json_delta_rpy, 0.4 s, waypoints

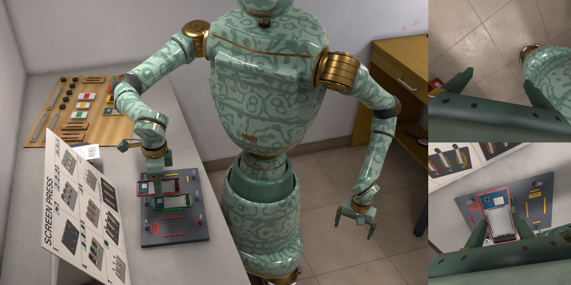R 553 -102 915, -2 -1 -100, -81 -59 2, 57. L 84 407 528, 1 0 -100, 0 -100 0, 110. Base. Camera 1240 459 1744, -69 -38 -61, -48 87 0

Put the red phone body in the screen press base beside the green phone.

{"right": {"position": {"x": 37.8, "y": 68.8, "z": -57.7}, "rotation": {"roll": 0.8, "pitch": -0.4, "yaw": 0.8}, "grip": 0.48}, "left": {"position": {"x": -0.2, "y": -0.1, "z": 0.1}}, "base": {"forward": 0.1, "left": 0.1, "turn_left": 0.0}}
